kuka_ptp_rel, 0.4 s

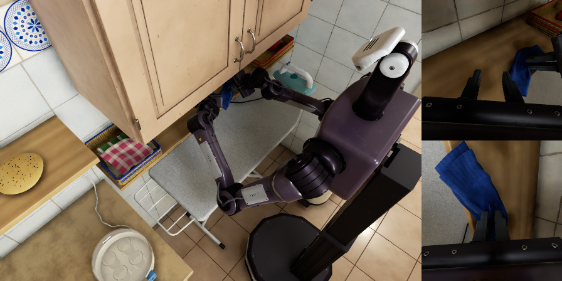R joints 22 12 -31 104 19 -81 -73, 617 -115 1163, 67 -4 -74, 74 -5 67, 9. L joints 32 20 -19 97 -57 -33 -131, 631 30 1221, 60 -62 -50, -72 -70 0, 35. Torso joints 944. Base. Camera -4 674 2140, 41 -42 -81, -73 -68 -2

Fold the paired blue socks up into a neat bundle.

R: PTP_REL {A1 0.66, A2 -0.48, A3 0.39, A4 -0.55, A5 -0.36, A6 -0.29, A7 -0.19}
R: GRIP(27.3)
